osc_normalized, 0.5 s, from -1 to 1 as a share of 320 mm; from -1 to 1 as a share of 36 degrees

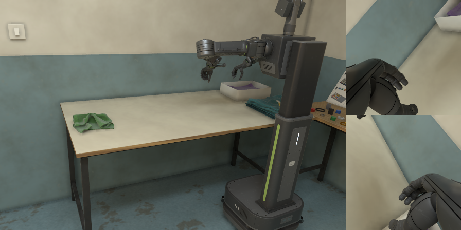R 432 21 196, 7 0 -100, 87 50 6, 36, tips 12 15 104, 18 63 105, 3 63 105, -10 64 102, -23 65 92. L 425 279 194, 8 0 -100, -97 23 -7, 35, tips 12 -16 104, 18 -63 105, 3 -63 105, -10 -64 102, -23 -66 92. Base. Camera -1201 1370 658, 83 -43 -36, -44 -90 6

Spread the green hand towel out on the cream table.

[-0.055, 0.177, -0.027, -0.011, 0.018, 0.166, 0.11, 0.000, 0.000, 0.000, 0.000, 0.000, 0.000, 0.000, 0.000, 0.000, 0.000, 0.000, 0.000, 0.000, 0.000, 0.000, -0.044, 0.156, -0.026, -0.012, 0.022, 0.032, 0.12, 0.000, 0.000, 0.000, 0.000, 0.000, 0.000, 0.000, 0.000, 0.000, 0.000, 0.000, 0.000, 0.000, 0.000, 0.000, 0.000, 0.000, 0.000]
